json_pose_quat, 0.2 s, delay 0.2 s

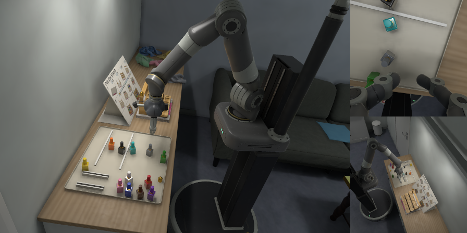R 469 -58 925, 0 -5 -100, -3 -100 5, 26, tips 0 -26 176, 30 124 157, 0 24 178, -30 124 157. Base. Camera 558 920 1687, -16 -81 -57, -99 10 13
{"arm": {"position": [0.469, -0.058, 0.925], "rotation": [0.025, 1.000, -0.017, -0.002], "gripper": 0.026, "thumb": [0.000, -0.026, 0.176], "index": [0.030, 0.124, 0.157], "middle": [0.000, 0.024, 0.178], "ring": [-0.030, 0.124, 0.157]}, "base": [0.000, 0.000, 0.000]}

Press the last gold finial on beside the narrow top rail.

{"arm": {"position": [0.447, 0.055, 0.895], "rotation": [0.022, 0.998, -0.055, -0.003], "gripper": 0.027, "index": [0.030, 0.125, 0.157], "middle": [0.000, 0.023, 0.178]}}
